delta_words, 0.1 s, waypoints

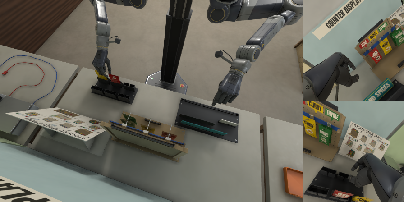R -255 680 514, 16 97 -20, -43 -11 -89, 5, tips 15 32 124, 15 62 125, 7 44 74, -10 40 66, -21 39 60. L 289 578 283, -22 91 -36, 48 42 77, 9, tips 15 -30 124, 15 -64 126, 6 -44 74, -10 -40 66, -22 -39 60. Base. Camera 874, 0 90 44, 100 0 0

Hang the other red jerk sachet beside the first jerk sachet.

R left 20 down 34 away 54 tipright 1 close 1t500501500i500500500m500499499r500500500l500501500 L right 1 tipaway 0t500499500i500500500m500500499r500500500l500500500 B500500500
